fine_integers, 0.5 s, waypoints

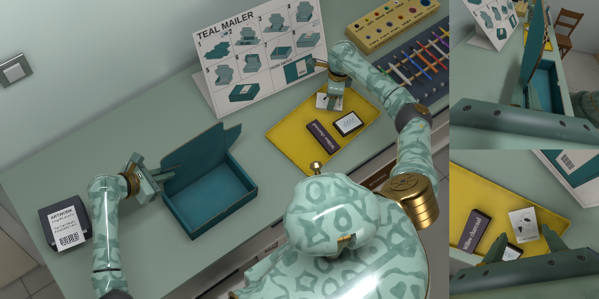R 507 -488 53, 0 0 -100, 72 -70 0, 71. L 522 96 173, 1 -84 -55, -100 1 -4, 6. Base. Camera -100 333 1570, 38 -26 -89, -57 -82 -1
50723,-48834,5309,28931,12187,-55,7083,52188,9635,17285,16040,-16560,9027,622,0,0,0

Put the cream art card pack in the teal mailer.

50812,-48743,2021,28961,12139,-54,6782,52190,9683,16856,16131,-16586,8946,594,-3,5,0
